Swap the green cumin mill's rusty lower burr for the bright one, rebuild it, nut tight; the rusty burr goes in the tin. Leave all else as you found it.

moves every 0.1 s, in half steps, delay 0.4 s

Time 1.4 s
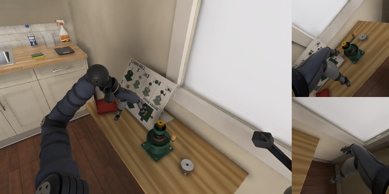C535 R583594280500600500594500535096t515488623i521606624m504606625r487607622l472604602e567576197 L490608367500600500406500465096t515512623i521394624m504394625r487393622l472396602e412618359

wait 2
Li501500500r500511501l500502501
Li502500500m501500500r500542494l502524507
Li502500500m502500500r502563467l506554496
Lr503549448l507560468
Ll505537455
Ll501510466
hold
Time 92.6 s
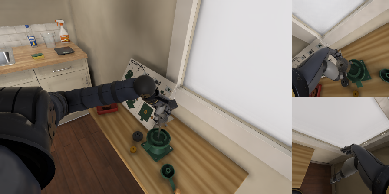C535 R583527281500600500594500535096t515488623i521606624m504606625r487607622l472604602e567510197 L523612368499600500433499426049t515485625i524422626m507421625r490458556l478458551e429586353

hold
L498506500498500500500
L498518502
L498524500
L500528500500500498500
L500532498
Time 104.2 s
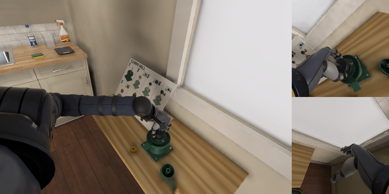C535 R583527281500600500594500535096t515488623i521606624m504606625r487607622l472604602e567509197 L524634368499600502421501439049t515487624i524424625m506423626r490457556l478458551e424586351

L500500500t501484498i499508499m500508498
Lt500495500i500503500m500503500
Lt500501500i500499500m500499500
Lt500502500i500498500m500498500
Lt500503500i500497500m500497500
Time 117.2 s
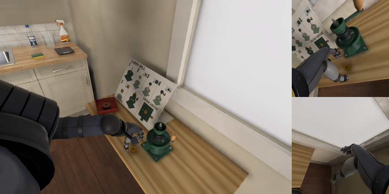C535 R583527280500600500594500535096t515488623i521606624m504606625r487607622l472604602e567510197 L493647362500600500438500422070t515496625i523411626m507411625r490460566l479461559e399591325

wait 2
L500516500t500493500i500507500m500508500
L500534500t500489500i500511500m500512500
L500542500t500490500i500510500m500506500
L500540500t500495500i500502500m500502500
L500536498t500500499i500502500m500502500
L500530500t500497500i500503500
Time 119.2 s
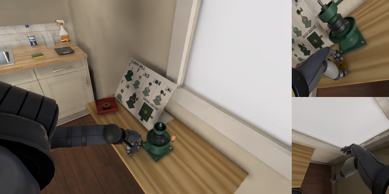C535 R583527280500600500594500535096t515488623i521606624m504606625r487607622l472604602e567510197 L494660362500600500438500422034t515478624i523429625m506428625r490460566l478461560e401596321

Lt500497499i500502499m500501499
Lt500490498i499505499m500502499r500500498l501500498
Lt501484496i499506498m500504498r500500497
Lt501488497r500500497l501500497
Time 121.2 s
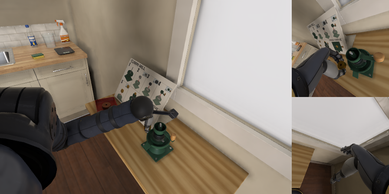C535 R584527281500600500594500535096t515488623i521606624m504606625r487607622l472604602e567509197 L509622366500600500489500401023t516474624i524435626m506436625r490459557l479459551e432606335

L512488500500490500500e527502509
L514486500500492498500e526498513
L536476497501500494500e516450562
L544476494501502494500e499380619
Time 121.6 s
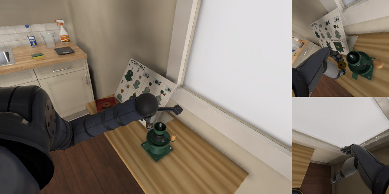C535 R583527281500600500594500535096t515488623i521606624m504606625r487607622l472604602e567509197 L511619366500600500495500400023t516474624i524435626m506436625r490457556l478458551e438607336

L506488503498490502500e485332631
L483492512497476506500e495370587
L497484510496474503500e523436539
L517476504498476500500e542452529
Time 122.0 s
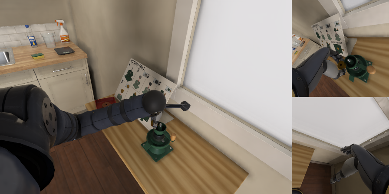C535 R583527280500600500594500535096t515488623i521606624m504606625r487607622l472604602e567509197 L518615365503600502498502400023t516474624i524435626m505436625r490457556l478458551e441595350

L524474501500478500500e547432534
L521480505500478500500e544434529
L519502508500486500500e530470512
L515516506
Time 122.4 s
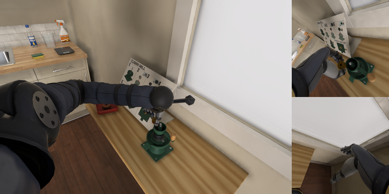C535 R583527281500600500594500535096t515488623i521606624m504606625r487607622l472604602e567509197 L518613367500600500515500401023t515474624i524435626m505436625r490457556l478458551e445575363

L508514503
hold
hold
L500498498500498500500
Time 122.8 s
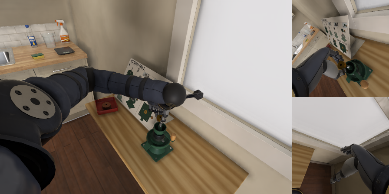C535 R584527281500600500594500535096t515488623i521606624m504606625r487607622l472604602e567509197 L523612369500600501526501403023t515474624i524435626m505436625r490457556l478458551e452567366

hold
hold
L500500500
L500504500
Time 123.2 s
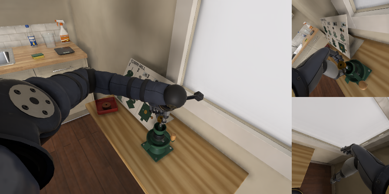C535 R583527280500600500594500535096t515488623i521606624m504606625r487607622l472604602e567509197 L523613369500600501526501403023t515474624i524435626m505436625r490457556l478458551e452568366

L500508498502500500500
L500510498
L500510498
L500510498
L500508500
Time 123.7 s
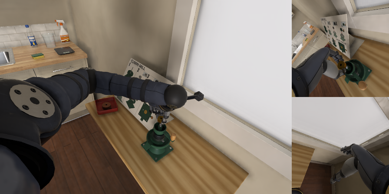C535 R583527281500600500594500535096t515488623i521606624m504606625r487607622l472604602e567509197 L523614369500600501526501404023t515474624i524435626m505436625r490457556l478458551e452569366

L500508500
L500510498t500485496m501506497
L500510498502500500500
L500508500
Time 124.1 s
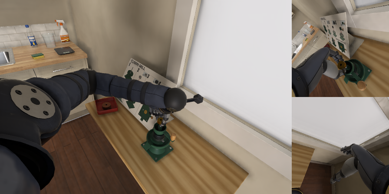C535 R583527280500600500594500535096t515488623i521606624m504606625r487607622l472604602e567509197 L523616368500600501526501404023t515474624i524435626m505436625r490457556l478458551e452569366

hold
hold
L500502500498520500500
L500502500496542501500
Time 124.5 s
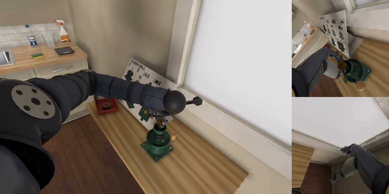C535 R583527280500600500594500535096t515488623i521606624m504606625r487607622l472604602e567509197 L523618368500600502526502404023t515474624i524435626m507435625r490457556l478458551e452570365

L500500500496562501500
L500500500498578500500
L500502500500592500500
L500502500500602500500
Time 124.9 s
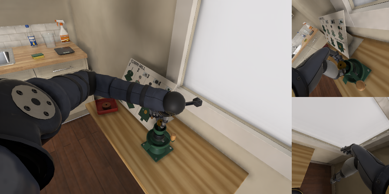C535 R583527280500600500594500535096t515488623i521606624m504606625r487607622l472604602e567509197 L523618368500600501516501401023t515474624i524435626m507435625r490457556l478458551e449567366

L500502500500606500500t502484496i498509497m500506498
L498502500498604500500
L498502500498586500500
L498502500498566498500
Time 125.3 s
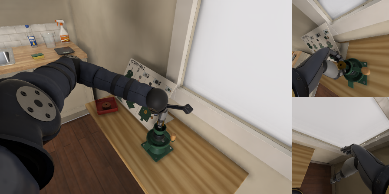C535 R583527280500600500594500535096t515488623i521606624m504606625r487607622l472604602e567509197 L523618368500600500456500410023t515474624i524435626m507435625r490457556l478458551e434551368

L498502500498558498500
L498502500500554500500
L498502500500552500500
L498502500500552500500
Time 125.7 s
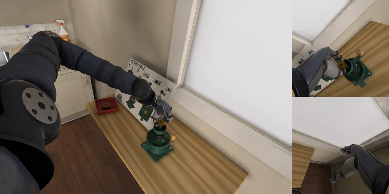C535 R583527280500600500594500535096t515488623i521606624m504606625r487607622l472604602e567509197 L523618368499600500409499459023t516474624i523435625m507435625r490457556l478458551e427538366

L500502500500552500500
L500502500500554500500
L498502500500564500500
L500502500498576500500
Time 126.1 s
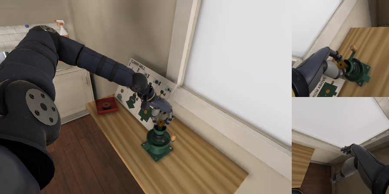C535 R584527280500600500594500535096t515488623i521606624m504606625r487607622l472604602e567509197 L523618368500600500400500499023t516473624i523435625m507435625r490457556l478458551e427537366

L500502500498586500500
L498502500500596500500e557576507
L498502500500604502500
L500502500502608502500
